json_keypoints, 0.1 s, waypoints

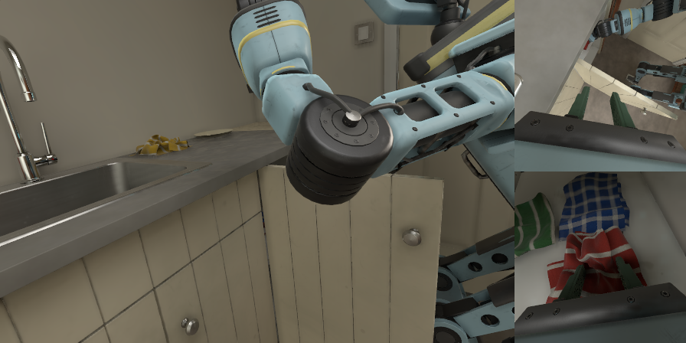R 682 -106 543, 70 -3 -71, -4 -100 0, 56. L 454 266 1020, 9 -46 -88, -98 -18 -1, 38. Base. Camera 188 819 1064, 52 -81 -26, -85 -51 -12
{"right": {"points": [598.5, -102.7, 628.7, 683.8, -68.1, 543.0, 680.9, -143.6, 543.0]}, "left": {"points": [443.4, 321.2, 1125.4, 425.7, 260.5, 1019.4, 483.1, 270.9, 1019.9]}, "base": [0.0, 0.0, 0.000]}

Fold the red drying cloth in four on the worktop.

{"right": {"points": [597.5, -104.5, 622.5, 682.7, -65.9, 536.5, 679.4, -149.4, 536.3]}, "left": {"points": [444.2, 321.2, 1124.9, 426.5, 260.4, 1018.9, 484.0, 270.8, 1019.4]}, "base": [0.6, 0.0, 0.000]}
